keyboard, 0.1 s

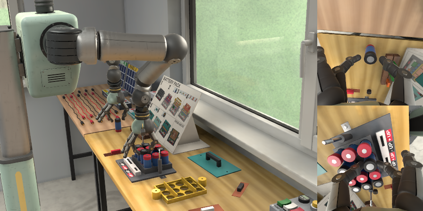R -89 672 1543, -1 100 -1, -99 -1 -13, 26, tips 0 -23 145, 23 80 145, 0 21 146, -23 86 142. L -246 681 2007, 0 100 0, 92 0 38, 44, tips 0 32 145, 23 -102 129, 0 -30 147, -23 -102 129. Base. Camera 754, -1 29 96, 100 4 0

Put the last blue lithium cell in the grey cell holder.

R> f3 x14
